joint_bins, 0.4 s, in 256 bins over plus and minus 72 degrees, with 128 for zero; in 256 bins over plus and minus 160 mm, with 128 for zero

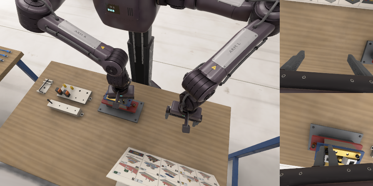R joints 97 -6 -114 87 -65 8 -13, 405 85 151, 0 -1 -100, 28 -96 1, 8. L joints 111 69 -128 108 -70 1 -53, 423 362 172, 0 0 -100, 1 -100 0, 110. Torso joints 870. Base. Camera 709 287 857, -46 -18 -87, -31 95 -3

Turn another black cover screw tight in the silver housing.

121 132 136 127 119 120 177 55 128 128 128 128 128 128 128 255 128 128 128 128
